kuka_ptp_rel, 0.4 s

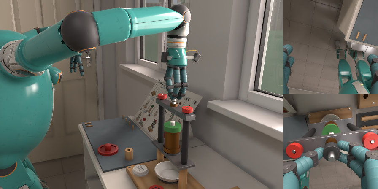R joints 77 103 -58 85 -75 98 -70, 396 -549 326, -2 1 -100, -28 -96 0, 20, tips 0 -19 145, 12 20 146, -12 17 146. L joints 87 80 -57 127 -75 95 -22, 357 235 287, 0 0 -100, 0 -100 0, 126, tips 0 75 145, 12 -74 147, -12 -74 147. Torso joints 473. Base. Camera -101 -1084 521, 55 79 -27, 82 -57 1

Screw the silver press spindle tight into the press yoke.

R: PTP_REL {A1 1.36, A2 -0.06, A3 -1.65, A4 -0.46, A5 0.25, A6 -0.24, A7 47.15}
R: GRIP(5.5)
L: PTP_REL {A1 0.09, A2 0.06, A3 0.07, A4 0.06, A5 0.06, A6 0.03, A7 0.05}
